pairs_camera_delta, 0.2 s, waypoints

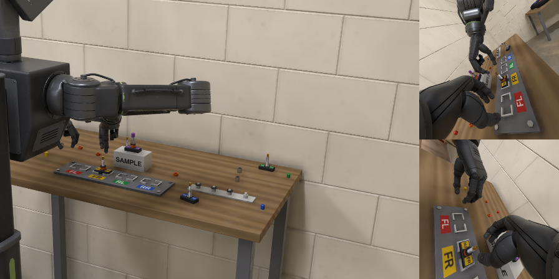R -346 27 1786, -5 95 32, -30 -32 90, 29, tips 13 19 105, 20 60 106, 5 60 105, -8 34 55, -18 33 50. L -483 18 1820, 15 94 32, -99 16 -1, 27, tips 13 -19 104, 20 -59 106, 5 -59 105, -8 -34 56, -18 -33 50. Base. Camera 1567, 5 -95 -31

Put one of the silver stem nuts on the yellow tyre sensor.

R: position x=+50 y=-28 z=-8 rotation rx=-0.3 ry=+4.3 rz=+1.4 grip=+1 thumb thumb_x=+0 thumb_y=+0 thumb_z=+0 index index_x=+0 index_y=+0 index_z=+0 middle middle_x=+0 middle_y=-1 middle_z=+0 ring ring_x=+0 ring_y=+0 ring_z=+0 little little_x=+0 little_y=+0 little_z=+0 | L: position x=+0 y=+0 z=+0 rotation rx=+0.1 ry=+0.0 rz=+0.1 grip=+1 thumb thumb_x=+0 thumb_y=+0 thumb_z=+0 index index_x=+0 index_y=+0 index_z=+0 middle middle_x=+0 middle_y=+0 middle_z=+0 ring ring_x=+0 ring_y=+0 ring_z=+0 little little_x=+0 little_y=+0 little_z=+0 | base forward=+0 left=+0 turn_left=+0.0
